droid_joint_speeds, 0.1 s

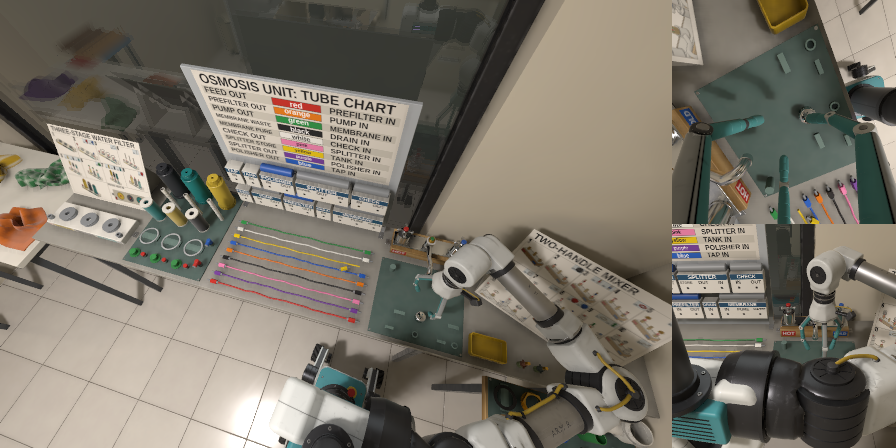R joints 83 55 -73 116 -93 100 111, 434 -182 81, 1 0 -100, -64 77 -1, 76, tips 0 -41 200, 39 22 200, -40 23 200. Torso joints 311. Base. Camera 98 16 974, 47 19 -86, 36 -93 -1

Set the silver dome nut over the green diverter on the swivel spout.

[-0.06, 0.07, -0.09, 0.27, -0.04, -0.10, 0.20, 0.69, 0.000, 0.029, 0.000, -0.036, -0.018, 0.000, 0.036, -0.018, 0.000, 0.001, 0.000, 0.000, 0.00]
